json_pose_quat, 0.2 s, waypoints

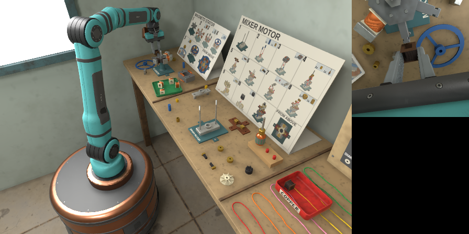R 320 599 103, 0 0 -100, -90 -44 0, 25. Camera 545 -952 802, -7 78 -63, 100 3 -7
{"arm": {"position": [0.320, 0.599, 0.103], "rotation": [0.001, 0.849, -0.528, 0.001], "gripper": 0.025}}

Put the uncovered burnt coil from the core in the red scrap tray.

{"arm": {"position": [0.346, 0.542, 0.175], "rotation": [-0.002, 0.852, -0.524, -0.001], "gripper": 0.000}}
